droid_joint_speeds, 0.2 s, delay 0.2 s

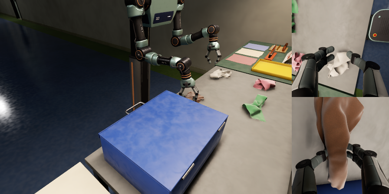R joints 7 0 89 6 -80 -21, 526 -212 864, 28 11 -95, 89 34 30, 38, tips 0 -35 145, 12 20 147, -12 20 147. L joints 3 -1 116 7 -104 3, 472 204 982, 26 -13 -96, -97 -2 -26, 30, tips 0 24 145, 12 -23 146, -12 -23 146. Torso joints 849. Base. Camera 919 -1092 1458, -56 63 -54, 75 66 0

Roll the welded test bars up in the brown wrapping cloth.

[0.07, -0.11, -0.08, -0.11, 0.01, 0.01, 0.82, 0.000, 0.000, 0.000, 0.000, 0.000, 0.000, 0.000, 0.000, 0.000, -0.01, 0.00, 0.01, 0.00, 0.00, 0.00, 0.76, 0.000, 0.000, 0.000, 0.000, 0.000, 0.000, 0.000, 0.000, 0.000, 0.000, -0.025, -0.043, 0.00]
